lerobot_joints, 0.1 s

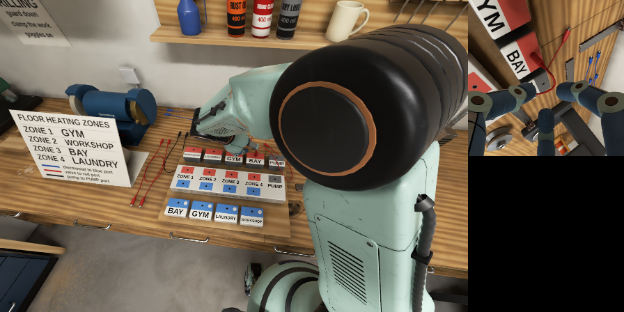R joints -44 26 106 -51 60 125, 447 211 171, 41 -48 -77, 52 -58 63, 25, tips 0 -20 146, 18 10 147, -17 10 147. Torso joints 313. Base. Camera 40 220 675, 57 7 -82, 13 -99 0
{"j1.pos": -43.7, "j2.pos": 26.2, "j3.pos": 106.2, "j4.pos": -51.3, "j5.pos": 59.9, "j6.pos": 125.4, "grip.pos": 17, "thumb_x.pos": 0.0, "thumb_y.pos": -20.3, "thumb_z.pos": 146.4, "index_x.pos": 17.7, "index_y.pos": 10.4, "index_z.pos": 146.6, "middle_x.pos": -17.3, "middle_y.pos": 10.2, "middle_z.pos": 146.7, "t1.pos": 312.8, "forward.pos": 0.0, "left.pos": 0.0, "turn_left.pos": 0.0}

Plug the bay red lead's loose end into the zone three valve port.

{"j1.pos": -36.3, "j2.pos": 26.3, "j3.pos": 98.1, "j4.pos": -35.6, "j5.pos": 61.7, "j6.pos": 116.5, "grip.pos": 17, "thumb_x.pos": 0.0, "thumb_y.pos": -20.2, "thumb_z.pos": 146.4, "index_x.pos": 18.2, "index_y.pos": 10.5, "index_z.pos": 146.5, "middle_x.pos": -17.7, "middle_y.pos": 10.7, "middle_z.pos": 146.5, "t1.pos": 312.8, "forward.pos": 0.0, "left.pos": 0.2, "turn_left.pos": 0.0}
